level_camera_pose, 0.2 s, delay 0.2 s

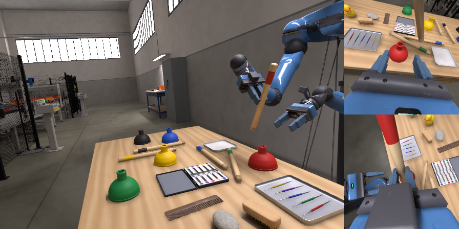R 337 102 779, 13 71 -69, -98 0 -18, 21. L 441 219 798, -85 47 -24, -27 0 96, 66. Base. Camera 367, -2 16 99, 100 9 0
R584525445513571431402500482021 L610555450415547476473500596066 B500500500

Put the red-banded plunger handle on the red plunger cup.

R583525444513571431402500482000 L598561446
